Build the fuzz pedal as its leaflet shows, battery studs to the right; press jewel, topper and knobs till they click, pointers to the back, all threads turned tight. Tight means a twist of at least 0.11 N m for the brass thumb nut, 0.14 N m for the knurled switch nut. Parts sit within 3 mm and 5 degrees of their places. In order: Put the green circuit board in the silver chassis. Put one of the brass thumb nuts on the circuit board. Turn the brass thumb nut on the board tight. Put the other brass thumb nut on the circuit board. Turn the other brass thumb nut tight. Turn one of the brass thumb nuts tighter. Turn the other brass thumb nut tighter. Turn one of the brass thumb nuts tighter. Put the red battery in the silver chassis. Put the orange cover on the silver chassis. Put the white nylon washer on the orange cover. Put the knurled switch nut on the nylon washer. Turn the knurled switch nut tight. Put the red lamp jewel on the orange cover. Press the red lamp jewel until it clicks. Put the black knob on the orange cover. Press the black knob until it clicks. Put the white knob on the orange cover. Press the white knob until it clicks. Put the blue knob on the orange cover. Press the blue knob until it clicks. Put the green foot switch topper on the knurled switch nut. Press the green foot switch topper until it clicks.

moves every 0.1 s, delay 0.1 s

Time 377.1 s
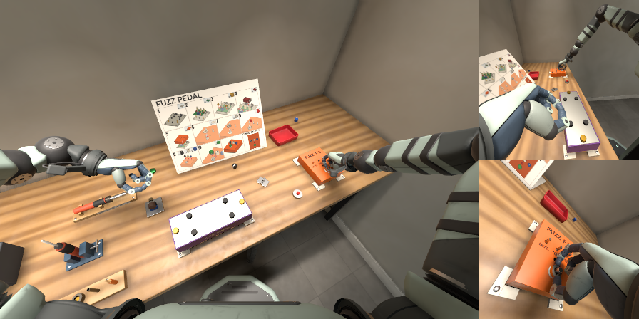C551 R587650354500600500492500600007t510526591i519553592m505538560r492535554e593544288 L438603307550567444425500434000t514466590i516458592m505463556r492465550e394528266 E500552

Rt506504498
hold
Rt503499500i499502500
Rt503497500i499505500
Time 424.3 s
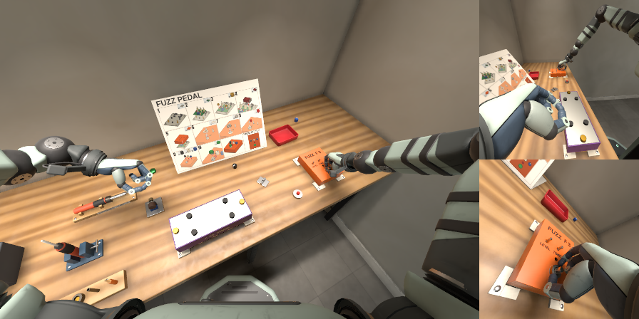C551 R587650354500600500492500600014t515522590i516558592m505538560r492535554e592545288 L438603307550567444425500434000t514466590i516458592m505463556r492465550e394528265 E500552

Rt488501500i510498500
Rt488503500i510496500
Rt493504499i505495499
Rt499506499i500494499
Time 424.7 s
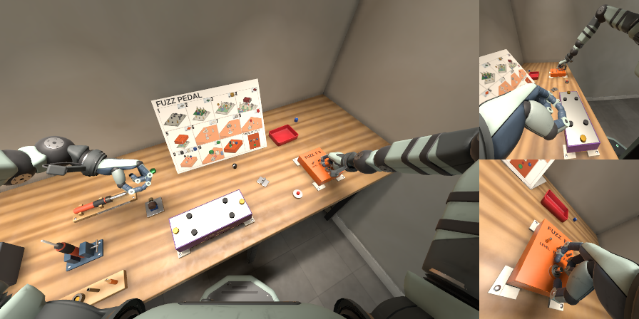C551 R587650354500600500492500600009t503524590i526555592m505538560r492535554e593545288 L438603307550567444425500434000t514466590i516458592m505463556r492465550e394528266 E500552

Rt504507499i496492498
Rt505507499i496493498
Rt505504500i497496499
Rt506503499
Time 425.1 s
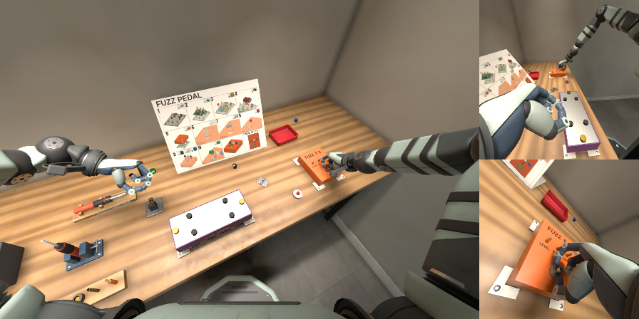C551 R587650354500600500492500600003t504528590i524551592m505538560r492535554e593544288 L438603307550567444425500434000t514466590i516458592m505463556r492465550e394528266 E500552

Rt507503498i496497498
Rt508502498i495497498
R500500499t509503498i495497497
Rt510503498i495497498
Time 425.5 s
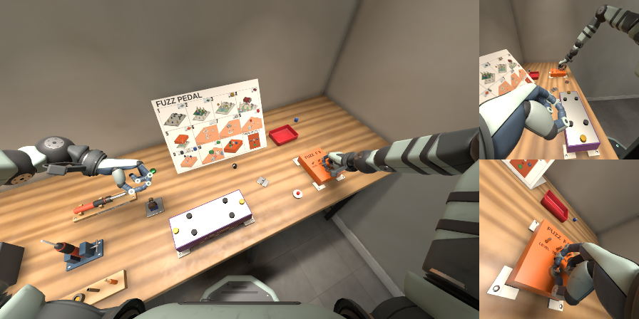C551 R587650354500600500491500600006t506526590i519553592m505538560r492535554e592544288 L438603307550567444425500434000t514466590i516458592m505463556r492465550e394528265 E500552

Rt510504498i496496498
Rt510504498
Rt509504498
Rt507502498i499498499
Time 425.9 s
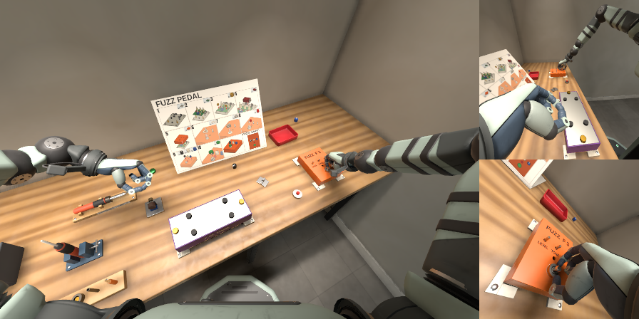C551 R587650354500600500492500600007t510525590i516553592m505538560r492535554e592545288 L437603307549567444425500434000t514466590i516458592m505463556r492465550e393528265 E500552

Rt507498499i499503500
Rt505496499i499506500
hold
Rt500498500
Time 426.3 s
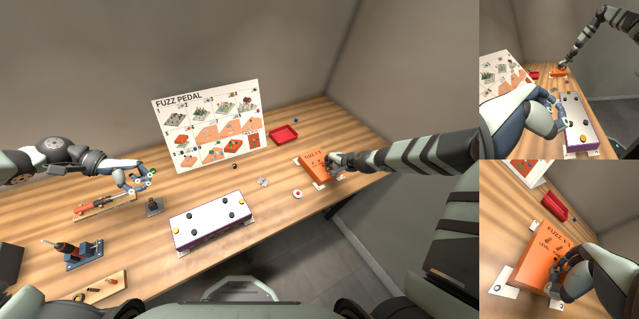C551 R586650354500600500491500600013t516522590i514558592m505538560r492535554e593545288 L438603307550567444425500434000t514466590i516458592m505463556r492465550e394528266 E500552

hold
Rt499500500i501500500
Ri500499500
Rt499499501i499500500m500499501
Rt498498501m500499503r500499501
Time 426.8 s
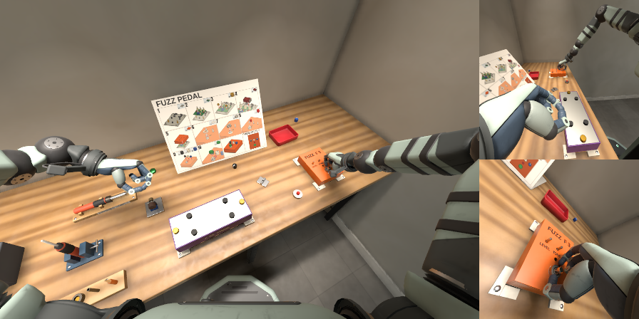C551 R586650354500600500492500600014t515521590i514558592m505537561r492534554e592545288 L438603307550567444425500434000t514466590i516458592m505463556r492465550e394528266 E500552

Ri500501500m500499502
Rt500504500i501496500
Ri501495500
Ri500495500
Rt500503500i500495500
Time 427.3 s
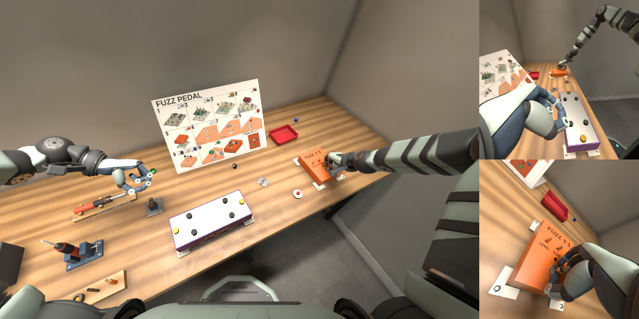C551 R586650354500600500492500600009t515523590i515554592m505536562r492534555e592545288 L438603307550567444425500434000t514466590i516458592m505463556r492465550e394528266 E500552

Rt499497500i500495500
Rt500499499i501498499
Rt500502499i501496498m500500498r500500498
Rt500503499m500500497
Rt500504499i500496498r500500497
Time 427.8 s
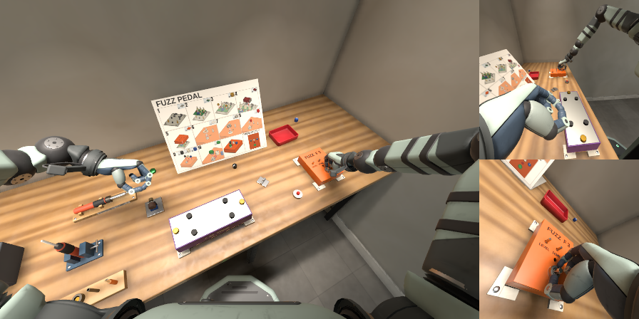C551 R586650354500600500492500600009t514523590i515553592m505536561r492534554e592544288 L438603307550567444425500434000t514466590i516458592m505463556r492465550e394528265 E500552

Rm500500497
Ri501495498r500500498
Rm500500497r500500498
Rr500500498
hold
Rm500501498r500501498
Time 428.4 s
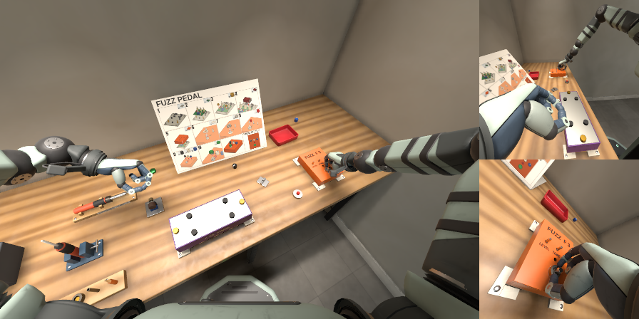C551 R587650354500600500492500600009t514524590i515553592m505537555r492534550e593544288 L438603307550567444425500434000t514466590i516458592m505463556r492465550e394528266 E500552

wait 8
Rt500502499i500499499m500500501r500500501
Rt500498500i500504500m500500502r500500502
Rt499497500i501505500m500500503
Rt495498500i505503500r500499502
Rt491500500i509499500m500500502r500499502
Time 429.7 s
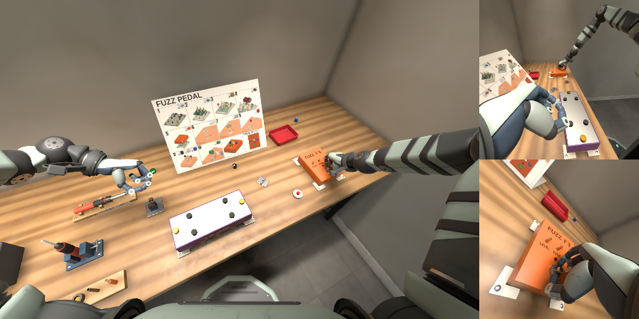C551 R586650354500600500492500600013t514522590i516557592m505537557r492535550e593545288 L438603307550567444425500434000t514466590i516458592m505463556r492465550e394528266 E500552

Rt489502500i510496500
Rt492503500i506496500m500500501
Rt498505500i501495500m500500501r500500501
Rt503507500i497493499m500500501
